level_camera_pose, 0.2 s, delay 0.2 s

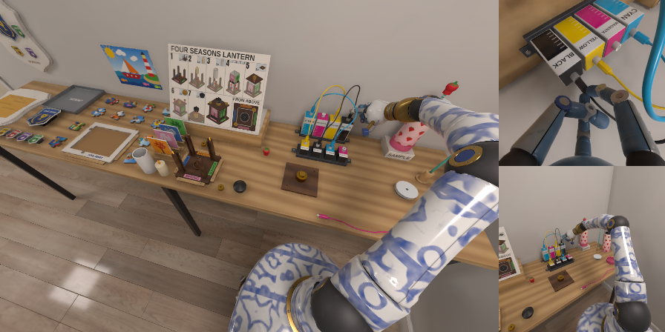R 432 480 639, -28 63 73, -31 -78 55, 22, tips 0 29 102, 7 13 146, -9 10 145. Base. Camera 630, 0 79 61, 100 0 0
R608620410472563573469422555022t500500500i500500500m500500500 B500500500

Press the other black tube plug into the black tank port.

R608621411472564571468424557004i486485490m516487489
